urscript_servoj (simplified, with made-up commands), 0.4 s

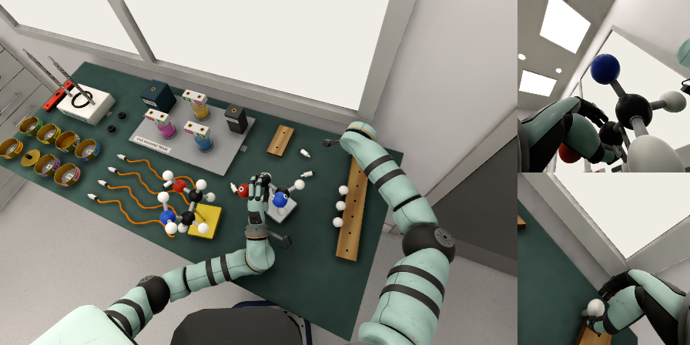R joints 52 49 -41 69 59 -76 73, 637 -365 57, 0 0 -100, 92 -40 0, 36, tips 12 15 104, 18 64 105, 4 64 105. L joints 37 4 -68 83 -59 -90 143, 484 -86 142, 96 -22 -17, -22 -24 -94, 42, tips 12 -12 104, 18 -66 105, 3 -67 105. Torso joints 290. Base. Camera 148 -155 850, 46 10 -88, -2 -99 -13
right: servoj([0.9132, 0.8582, -0.7226, 1.2020, 1.0229, -1.3186, 1.2710])
right: rq_move(141)
right: set_thumb([0.012, 0.015, 0.104])
right: set_index([0.018, 0.064, 0.105])
right: set_middle([0.004, 0.064, 0.105])
left: servoj([0.6474, 0.0774, -1.1871, 1.4487, -1.0346, -1.5774, 2.4980])
left: rq_move(123)
left: set_thumb([0.012, -0.012, 0.104])
left: set_index([0.018, -0.066, 0.105])
left: set_middle([0.003, -0.067, 0.105])
set_torso([0.290])
set_base([0.000, 0.000, 0.0000])

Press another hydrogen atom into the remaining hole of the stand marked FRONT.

right: servoj([0.9081, 0.8545, -0.7250, 1.1991, 1.0137, -1.3095, 1.2715])
right: rq_move(177)
right: set_thumb([0.012, 0.019, 0.104])
right: set_index([0.018, 0.057, 0.105])
right: set_middle([0.004, 0.056, 0.105])
left: servoj([0.6535, 0.0679, -1.1792, 1.4286, -1.0350, -1.5758, 2.5032])
left: rq_move(154)
left: set_thumb([0.013, -0.015, 0.104])
left: set_index([0.018, -0.065, 0.105])
left: set_middle([0.003, -0.059, 0.105])
set_base([0.000, 0.000, -0.0004])
